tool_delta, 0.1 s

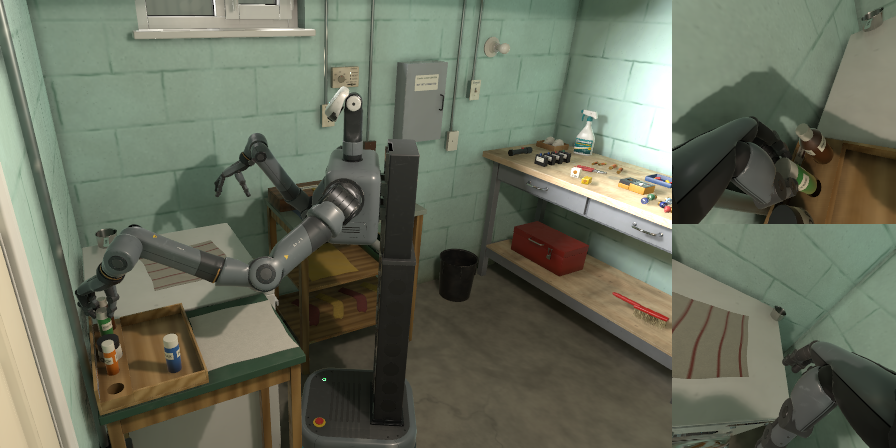R -393 695 1819, 0 100 0, -100 0 6, 96, tips 17 -13 122, 29 106 123, 6 107 125, -18 107 121. L -602 754 1091, -1 100 1, 98 1 -20, 22, tips 17 -26 123, 25 -65 125, 6 -65 125, -14 -42 56. Base. Camera 886, 1 41 91, 100 -1 0

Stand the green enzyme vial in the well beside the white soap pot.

R500500500 L501500502500500500485t503477493i499512496m500511496r500500500 B500500500
